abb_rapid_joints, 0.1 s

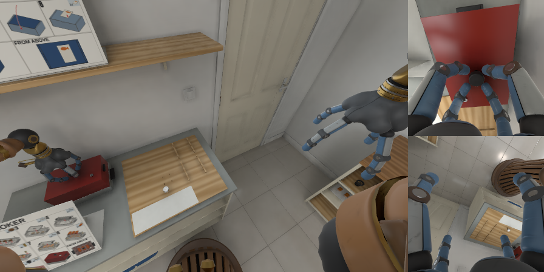R joints 104 95 -64 136 113 -104 -54, 355 -479 530, 0 0 -100, 0 100 0, 195, tips 0 -110 179, 109 0 179, 0 109 179, -109 0 179. L joints 81 84 -107 88 84 -72 -113, 583 655 169, 0 0 -100, 53 85 0, 44, tips 0 32 179, 32 0 179, 0 -31 179, -32 0 179. Torso joints 522. Base. Camera 112 -9 905, 66 -8 -75, -12 -99 0
T_ROB_R: MoveAbsJ [104.3,95.1,-63.8,136.0,112.6,-103.8,-54.3], vmax, fine, tool0;
T_ROB_R: g_MoveTo 195.4;
T_ROB_R: Set_thumb [0.0,-109.6,178.9];
T_ROB_R: Set_index [109.4,0.0,179.0];
T_ROB_R: Set_middle [0.0,109.4,179.0];
T_ROB_R: Set_ring [-109.4,0.0,179.0];
T_ROB_L: MoveAbsJ [81.4,84.0,-107.3,88.4,84.1,-72.5,-113.3], vmax, fine, tool0;
T_ROB_L: g_MoveTo 43.5;
T_ROB_L: Set_thumb [0.0,31.7,179.2];
T_ROB_L: Set_index [31.8,-0.2,179.1];
T_ROB_L: Set_middle [-0.2,-31.4,178.8];
T_ROB_L: Set_ring [-31.7,0.0,178.8];
Set_torso [522.3];
Set_base [0.0,0.0,0.0];

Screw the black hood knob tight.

T_ROB_R: MoveAbsJ [104.3,95.0,-64.0,136.1,112.5,-103.7,-54.3], vmax, fine, tool0;
T_ROB_L: MoveAbsJ [81.6,82.7,-106.0,88.2,82.8,-73.9,-91.0], vmax, fine, tool0;
T_ROB_L: g_MoveTo 43.3;
T_ROB_L: Set_index [31.9,-0.3,179.0];
T_ROB_L: Set_middle [-0.3,-31.6,178.8];
T_ROB_L: Set_ring [-31.8,0.0,178.7];
Set_torso [523.2];
Set_base [0.1,-0.1,0.0];
